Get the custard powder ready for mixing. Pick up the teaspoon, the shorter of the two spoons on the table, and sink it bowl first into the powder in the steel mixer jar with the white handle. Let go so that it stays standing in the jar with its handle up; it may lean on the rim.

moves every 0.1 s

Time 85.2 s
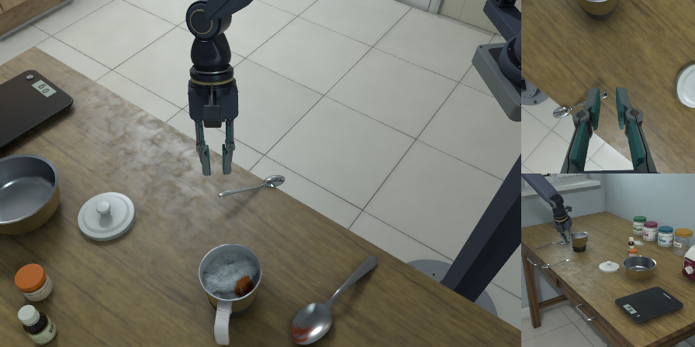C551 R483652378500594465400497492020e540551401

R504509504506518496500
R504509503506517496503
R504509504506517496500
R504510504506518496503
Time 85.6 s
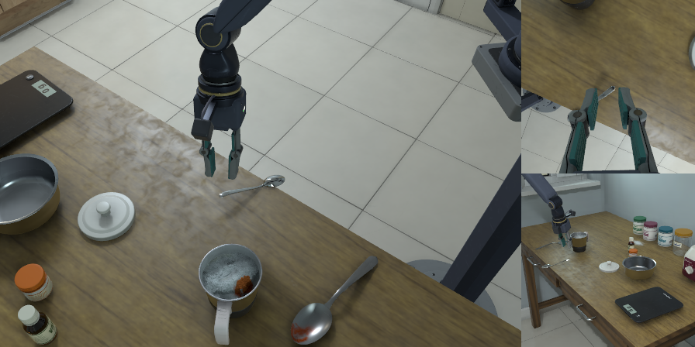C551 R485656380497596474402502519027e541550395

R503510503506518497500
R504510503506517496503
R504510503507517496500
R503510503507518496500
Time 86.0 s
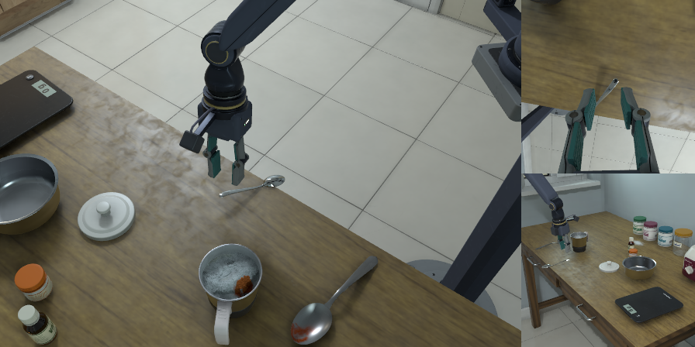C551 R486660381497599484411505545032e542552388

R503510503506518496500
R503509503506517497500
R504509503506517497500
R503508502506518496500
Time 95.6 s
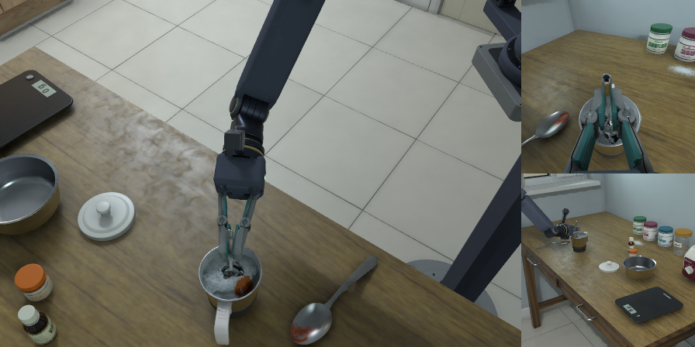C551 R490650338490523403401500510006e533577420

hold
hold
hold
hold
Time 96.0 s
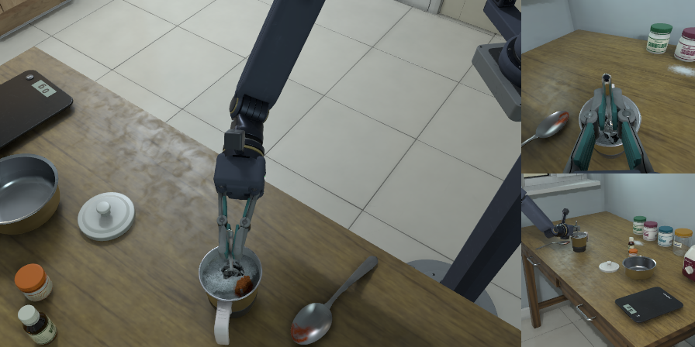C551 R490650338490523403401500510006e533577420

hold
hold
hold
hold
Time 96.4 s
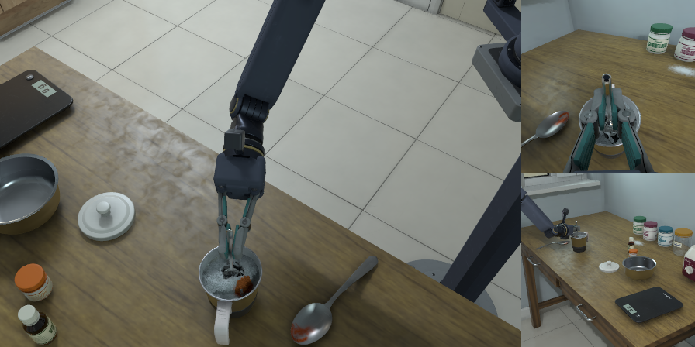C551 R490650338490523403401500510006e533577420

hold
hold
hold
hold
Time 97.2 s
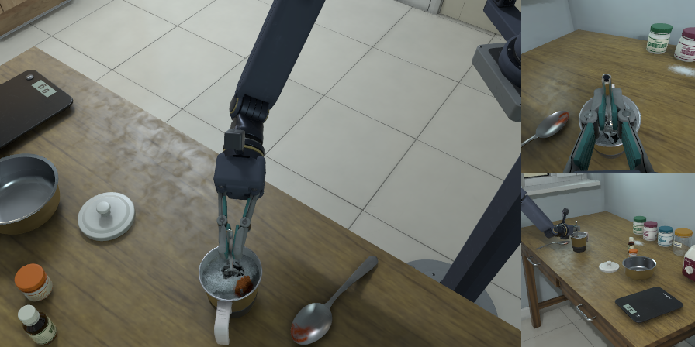C551 R490650338490523403401500510006e533577420

hold
hold
hold
hold
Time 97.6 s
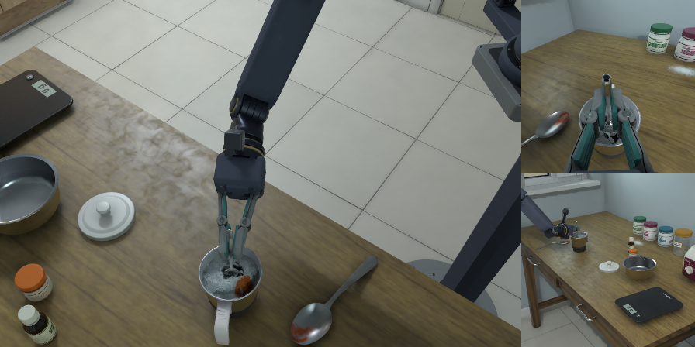C551 R490650338490523403401500510006e533577420

hold
hold
hold
hold
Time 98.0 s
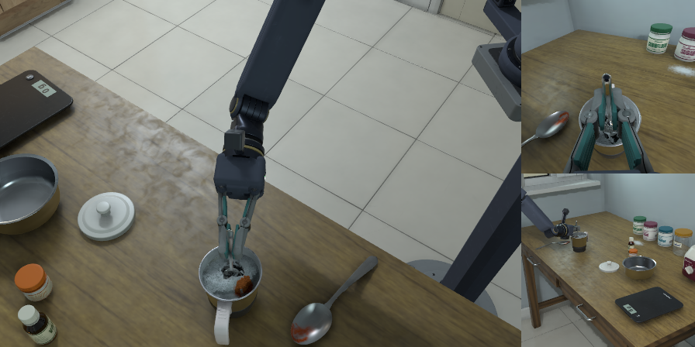C551 R490650338490523403401500510006e533577420

hold
hold
hold
hold
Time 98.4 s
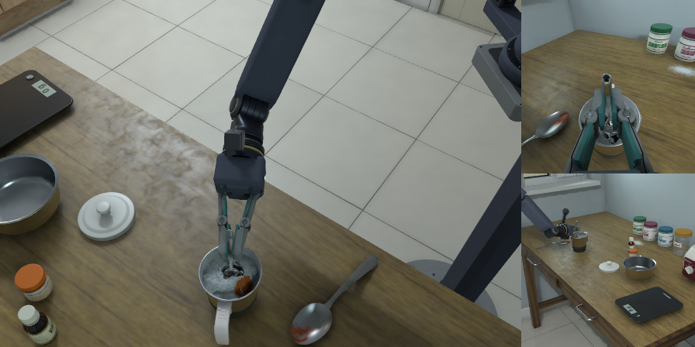C551 R490650338490523403401500510006e533577420

hold
hold
hold
hold
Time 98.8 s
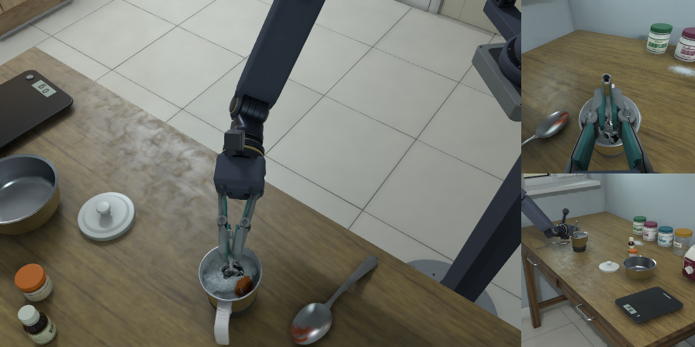C551 R490650338490523403401500510006e533577420

hold
hold
hold
hold
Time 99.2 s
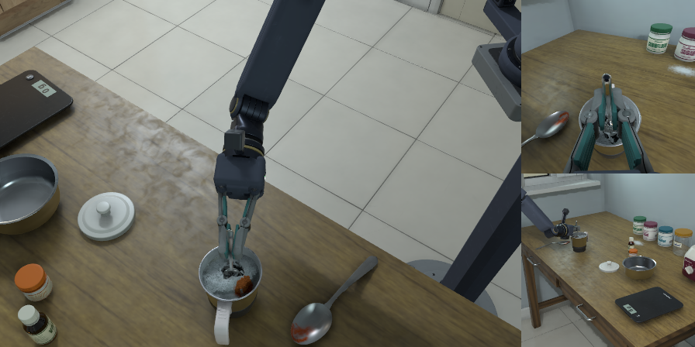C551 R490650338490523403401500510006e533577420

hold
R500500500500500500520
hold
hold
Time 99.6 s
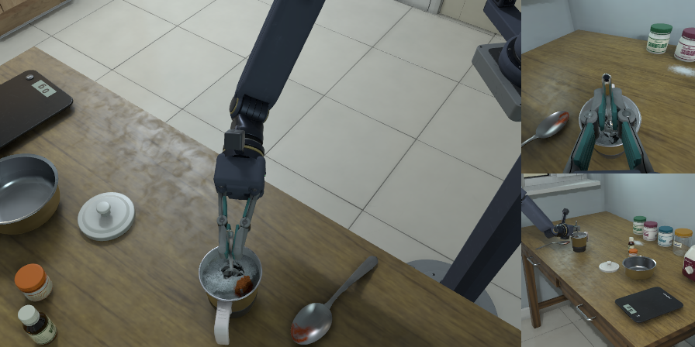C551 R490650338490523403401500510006e533577420

hold
hold
hold
R500500500500500500529
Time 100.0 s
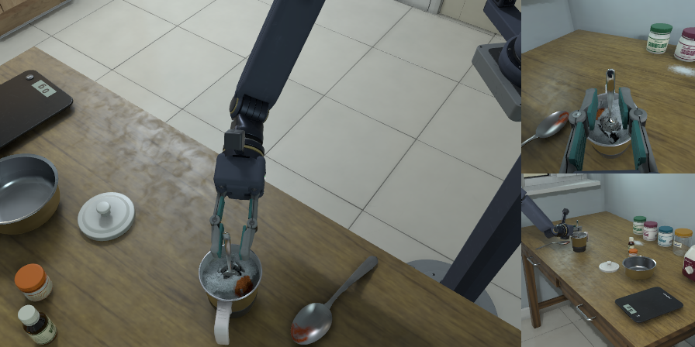C551 R490650338490523403401500510026e533577420

R500499503
R501497507
R502493514
R502487520
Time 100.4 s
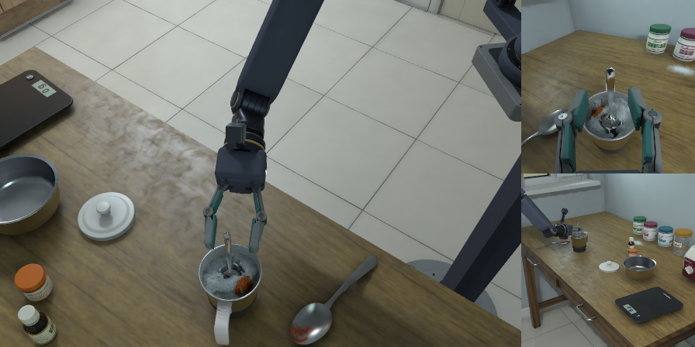C551 R491648342490523403401500511054e534575423

R502478522
R502470522
R501469518
R501471512
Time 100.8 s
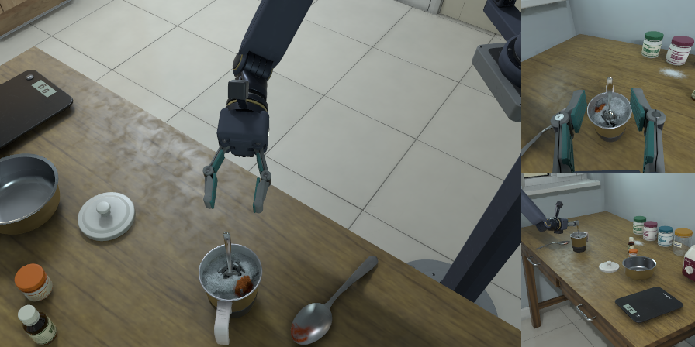C551 R492637351489524403401500511054e538564428

R501479507
R501487503
R500493501
hold
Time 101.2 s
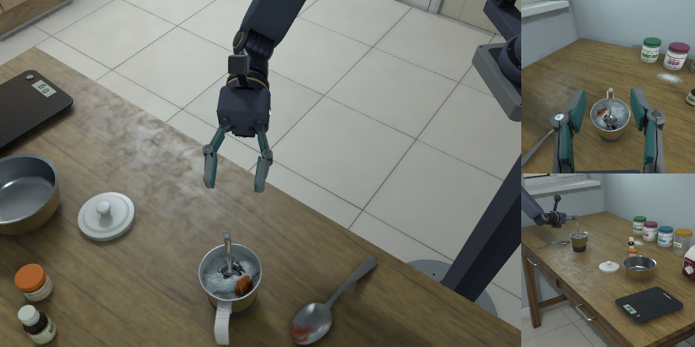C551 R492630353490524403401500511054e541559429

hold
hold
hold
hold
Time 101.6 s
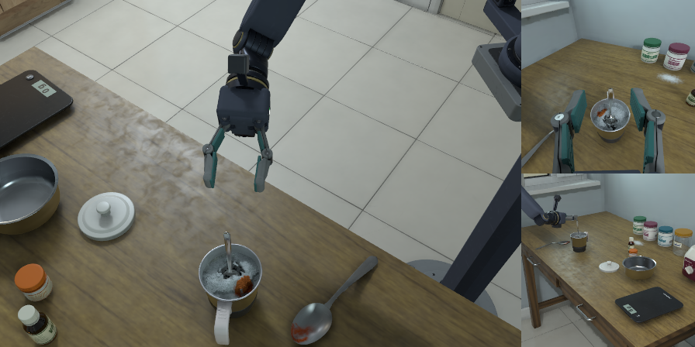C551 R492630353490523403401500510054e541559429

hold
hold
hold
hold
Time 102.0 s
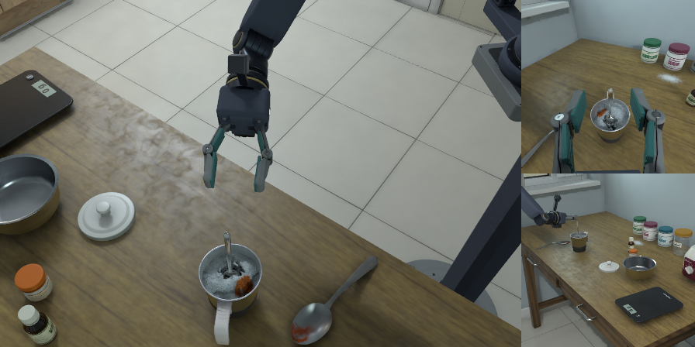C551 R492630353490523403401500510054e541559429

hold
hold
hold
hold
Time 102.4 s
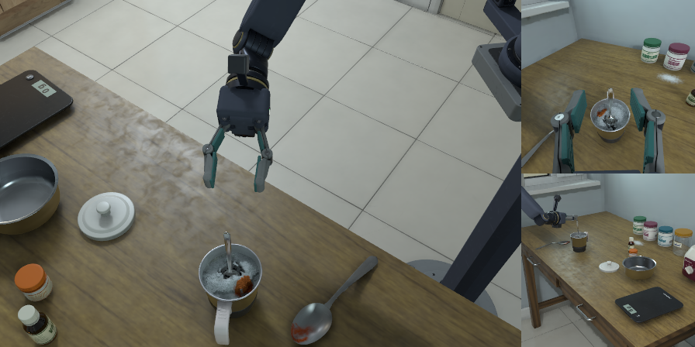C551 R492630353490523403401500510054e541559429

hold
hold
hold
hold
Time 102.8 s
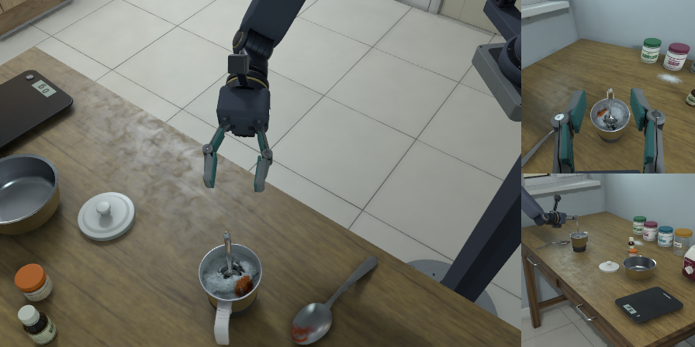C551 R492630353490523403401500510054e541559429

hold
hold
hold
hold
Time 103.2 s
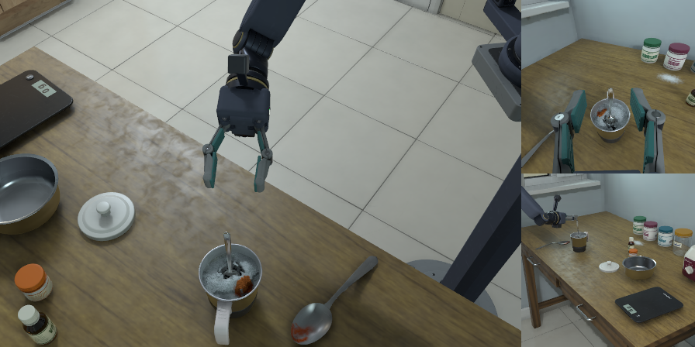C551 R492630353490523403401500510054e541559429

hold
hold
hold
hold
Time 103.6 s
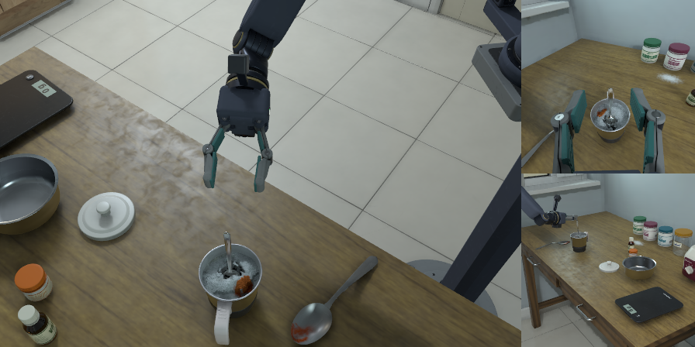C551 R492630353490523403401500510054e541559429

done
